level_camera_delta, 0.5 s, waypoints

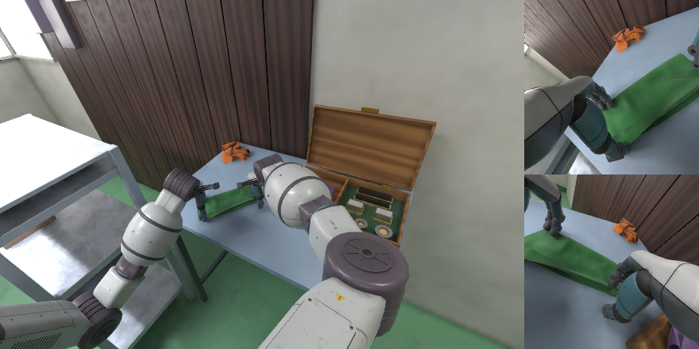R -68 677 713, -2 100 -1, -28 0 96, 43, tips 21 26 153, 30 89 154, 6 89 154. L -290 684 690, 1 100 2, 28 1 -96, 84, tips 22 -1 152, 30 -102 154, 6 -109 153. Base. Camera 1554, -5 61 79, 100 8 0

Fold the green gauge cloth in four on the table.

R500500500500500500501t500499501i500500500m500501500 L503502493500500500433t501461499i500529497m500525499 B500500500
